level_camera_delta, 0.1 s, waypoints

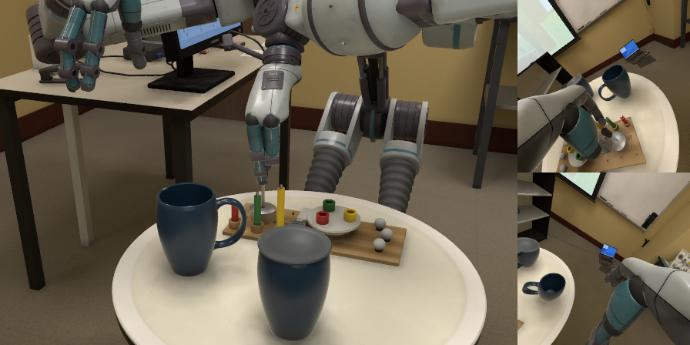R -219 194 846, 0 100 0, -38 0 -93, 119, tips 21 -13 152, 30 130 154, 6 130 155. L 11 367 877, 0 100 1, 11 -1 99, 16, tips 21 -33 153, 23 -83 155, 9 -54 92. Camera 474, 0 40 92, 100 -1 0

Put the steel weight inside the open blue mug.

R500500500 L500500500500501500488t500491500i501507500m499500500
